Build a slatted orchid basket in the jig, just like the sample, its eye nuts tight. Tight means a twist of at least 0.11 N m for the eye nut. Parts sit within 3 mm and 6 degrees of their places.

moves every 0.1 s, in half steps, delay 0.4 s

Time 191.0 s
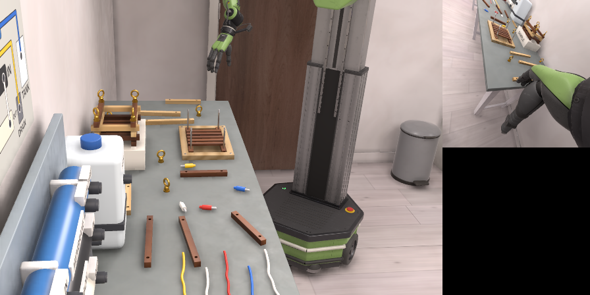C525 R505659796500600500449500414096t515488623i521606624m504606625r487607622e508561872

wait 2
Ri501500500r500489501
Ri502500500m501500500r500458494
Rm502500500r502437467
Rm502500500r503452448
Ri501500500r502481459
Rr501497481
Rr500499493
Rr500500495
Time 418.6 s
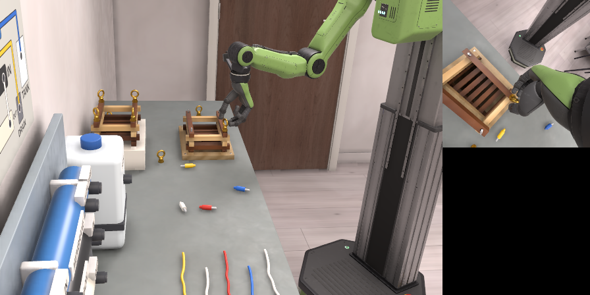C525 R511658649445580478576560527024t515528624i523566625m507567626r490540566e580618685

Ri499493500m498491499
Rt500508500i499493500m500490498
Rt500512498m501488497
Rt500516496m501488496
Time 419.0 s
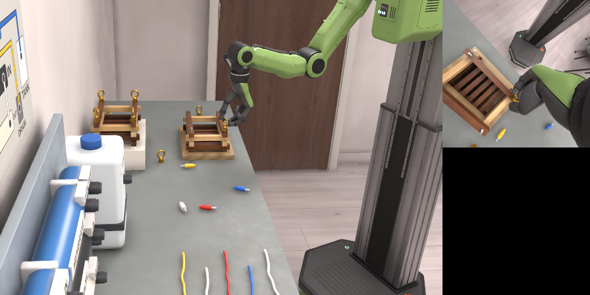C525 R511658649445580478576560527014t516533624i522562625m505562627r490540566e579618685

Rt499518494i500494499m501487494
Rt498515494i500491497m501489493
Rt497513495i500488496m501493495
hold
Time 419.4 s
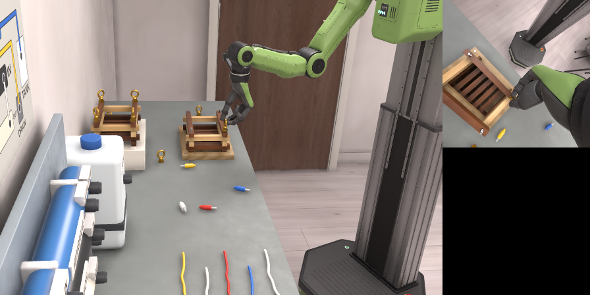C525 R511658649445580478576560527005t516536626i521557626m504555627r490540566e579618685

hold
R500500496498518500500
R502500492498540500500
R502500488498568498500
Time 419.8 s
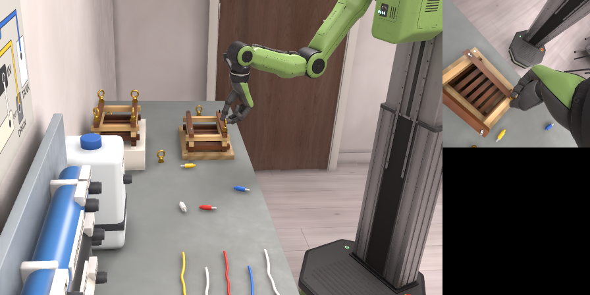C525 R511658650445580478576559527002t515536626i522555626m505550624r490540566e579618685

R502500486500592496500
R500500484500604496500
R498500482502608496500
R496500482502608496500
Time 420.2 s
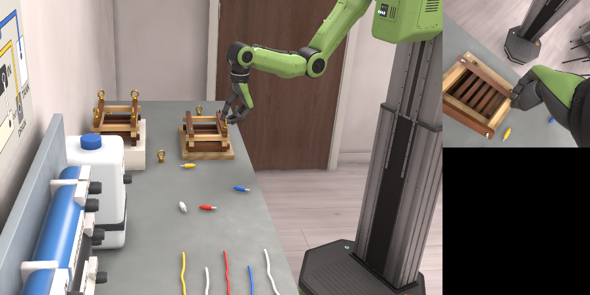C525 R511658650442580489580559511002t513535625i522552625m505551624r490540566e579618684

R494500484502608498500
R490500486502610498500
R488500488504610498500
R486500492504610500500
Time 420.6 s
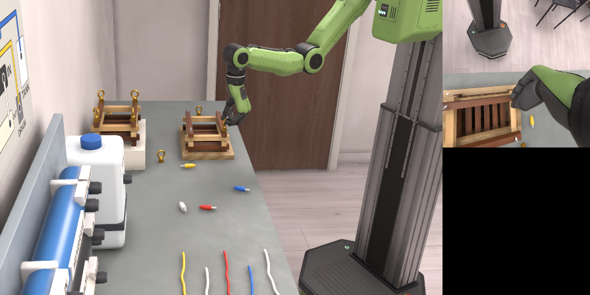C525 R512658649452582531568557453000t512536625i522551625m505552624r490540566e576613680

R486502494504612502500
R484500498502614504500
R484500500502614504500
R484502504502614504500
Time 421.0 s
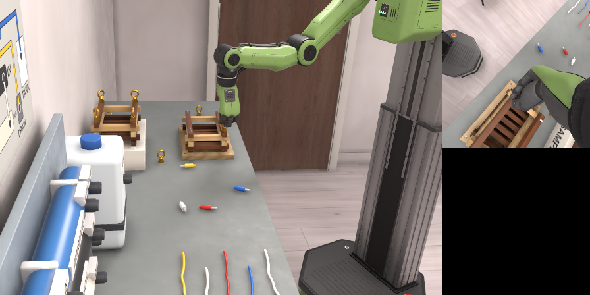C525 R512658648491581558516558420000t510537625i522550624m505552624r490540566e569605677

R484500510502612504500
R484500514502614502500
R488500516504614502500
R491500520504612502500
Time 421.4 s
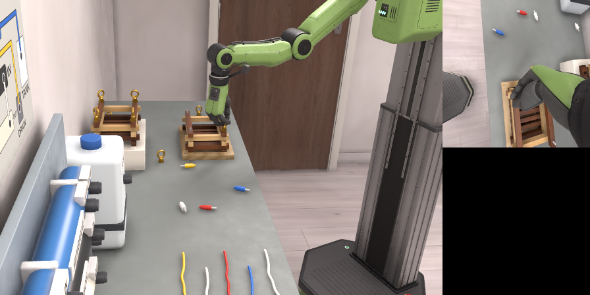C525 R511658646536580548452560436000t509538624i522549624m505552624r490540566e565601678

R495502522502612504500
R499500522502610506500
R503502524502610504500
R505502524500610504500
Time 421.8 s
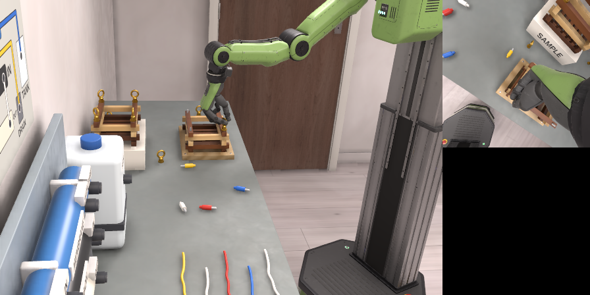C525 R510658646559580508420560493000t509538624i522549624m505552624r490540566e564602681

R509502522500608502500
R513502520498608502500
R514502518498608502500
R516502514498606500500
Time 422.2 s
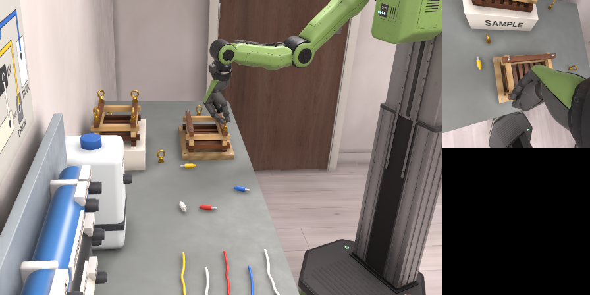C525 R509658646544582464437557553000t509538624i522549624m505552624r490540566e568609686

R516504510496606498500
R516504504496606498500
R516502502496602498500
R514500500496584498500
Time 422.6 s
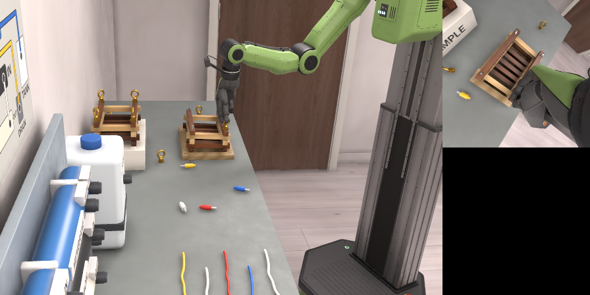C525 R509658648503582442491558581000t509538624i522549624m505552624r490540566e574616689

R510500496498562498500
R508498496498534498500
R506498496500512498500
hold
